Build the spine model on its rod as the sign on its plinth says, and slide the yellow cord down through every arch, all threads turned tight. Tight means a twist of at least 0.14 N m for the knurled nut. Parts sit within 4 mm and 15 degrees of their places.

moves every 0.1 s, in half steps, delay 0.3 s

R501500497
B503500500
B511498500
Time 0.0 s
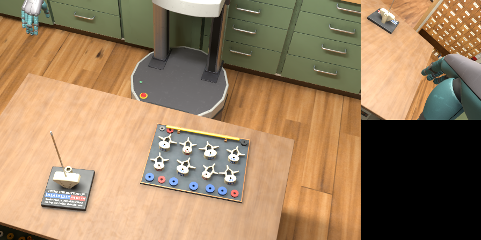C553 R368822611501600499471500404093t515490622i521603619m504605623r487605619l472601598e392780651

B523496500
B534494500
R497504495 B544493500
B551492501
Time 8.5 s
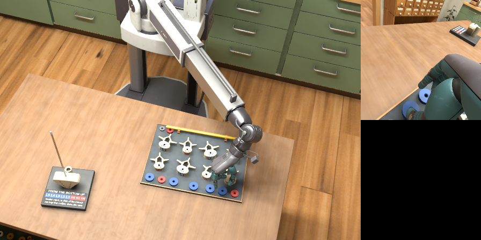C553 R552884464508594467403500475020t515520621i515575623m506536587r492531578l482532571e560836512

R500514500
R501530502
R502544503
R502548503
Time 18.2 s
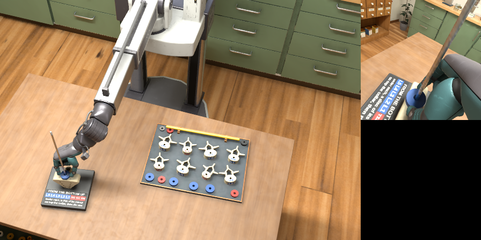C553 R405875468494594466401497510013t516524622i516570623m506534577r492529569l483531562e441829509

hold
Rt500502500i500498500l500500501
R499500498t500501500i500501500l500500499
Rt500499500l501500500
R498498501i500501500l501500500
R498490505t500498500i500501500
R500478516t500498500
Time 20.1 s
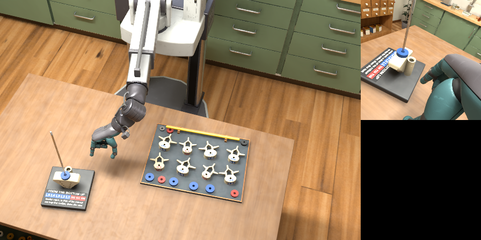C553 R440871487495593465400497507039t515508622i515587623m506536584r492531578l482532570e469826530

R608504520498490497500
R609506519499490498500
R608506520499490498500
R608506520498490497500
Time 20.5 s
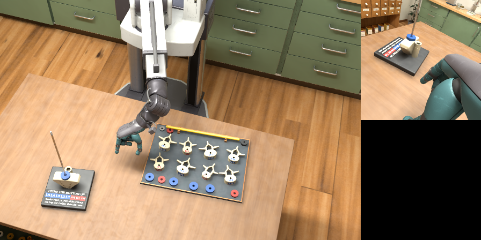C553 R464872491497593464400498501039t515508622i515587623m506537587r492531578l481533570e487826537

R608508520500490496500
R608510520501490497500
R608510520499490498500
R608510520498490497500
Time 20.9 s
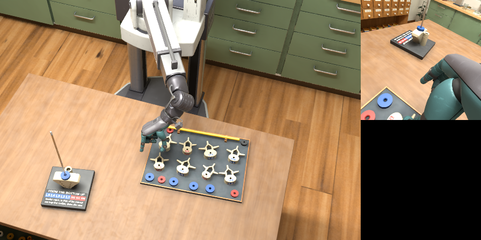C553 R487873495501593462400498494039t515508622i515587623m506537587r492531578l481533570e505827543

R608512520498492497500
R608516520499492498500
R608520520501494497500
R603524520501494497500
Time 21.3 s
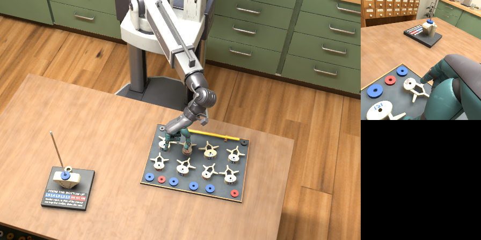C553 R510875500504592462401499488039t515508622i515587623m506537587r492531578l481533570e522829548

R588526517
R571528515
R549526509
R531522506
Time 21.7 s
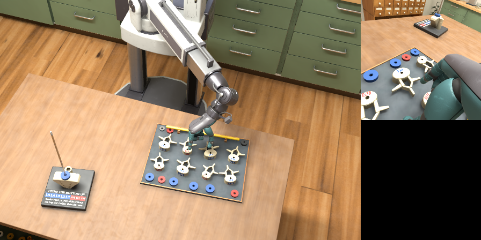C553 R533880504506592461401499484039t515508622i515587623m506537587r492531578l481533570e541832551

R513512502
hold
R497500499
hold
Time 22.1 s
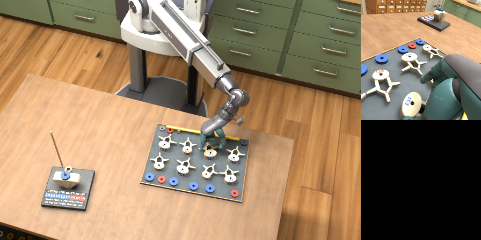C553 R542885506506592461401500484039t515508622i515587623m506537587r492531578l481533570e551837553

R496502498t500501499i500498500
R495510496500502500500i500497500
R497520495t500506500i500493501m500498497r500499497l501499498
R497528495500502500500t500501500i499500500m500499500r499500500l501500500
R495532496
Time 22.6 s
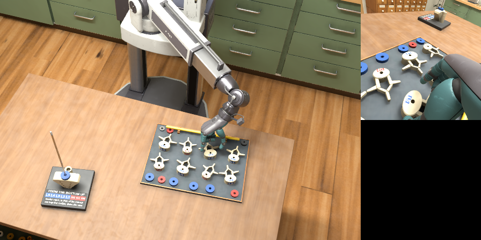C553 R542885506506592461401500484038t516508622i515586623m506537587r492531578l481533570e551837553

R495526496i500503500m500501501r500501501
R496516498i500501500
R497508499
hold
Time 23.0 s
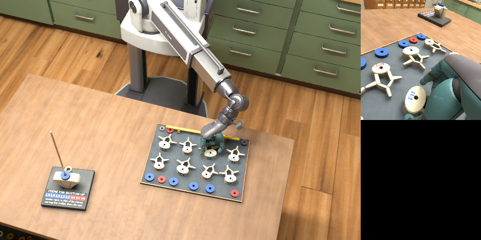C553 R542891505506592461401500485035t516510622i515584623m507535586r491531578l482532570e551842552

R499500498
hold
Rt500501500i500499500
Rt500504500i500495500
hold
Ri500494500
Rt500502500i500494500
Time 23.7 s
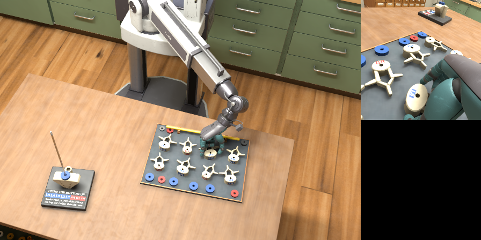C553 R542893505506592461401500485035t516510622i515584623m507536586r492532578l482532570e551844552

Ri500494500
Rt500499500i500499500
Rt500505500i500495500m500499499r500499498
Rt500510499i501491500m500498496r500499496l501499496
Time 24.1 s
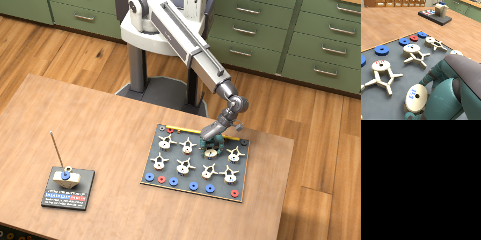C553 R542893505506592461401500485029t516513622i515578623m507536586r492532578l482532570e551844552

Rt500512498i501488499
R497498499m500498496r500499496l502499496
R497488499t500515498i501484498m500498496r500499496l502500496
R498474497m500498496r500499496l501500496
R499456494m500499496r500499496l501499496
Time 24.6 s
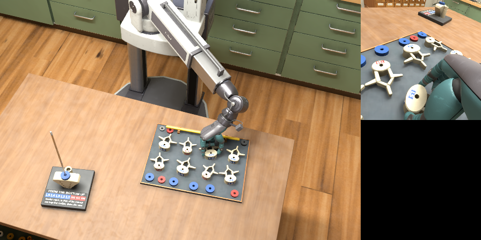C553 R542893505506592461401500485026t515514622i515577623m507535583r492531576l482532567e551844552

R501438490m500499496r500499496l500499496
R506418483t502515498m500499496r500499496l500500496
R509402472m500499496r500499496l500500497
R510396465500502500500m500499496r500499496l500500498
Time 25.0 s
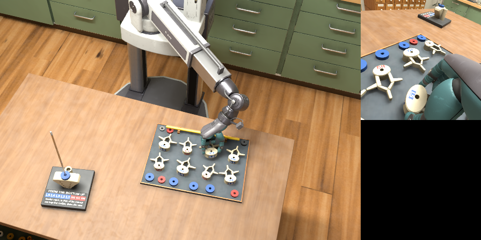C553 R542888504506592461401500485025t515514622i515576623m507533579r492530572l484531562e551840551

R508396461m500500496r500500496l500500498
R495400459500504500500
R475404459500504500500
R451412461500504500500t501515497m500501498r500500497
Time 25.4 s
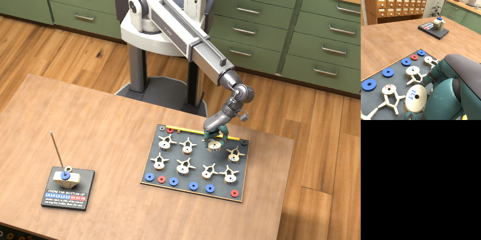C553 R544869500506592462401500485024t515514622i515576623m507532574r492528568l483531558e553824546

R431420468500504500500
R417428471500506500500
R410434475500506500500
R407442477500506500500
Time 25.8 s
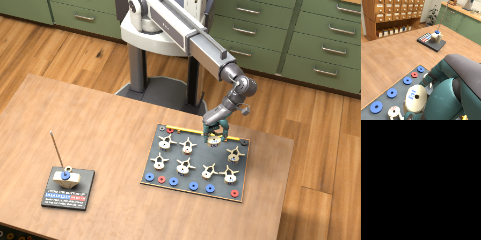C553 R540848492505592462401500488025t515514622i515576623m507532571r492529565l483531557e550806538

R403446479500506500500
R401448480501506502500
R401450483501506502500
R401452483500508500500
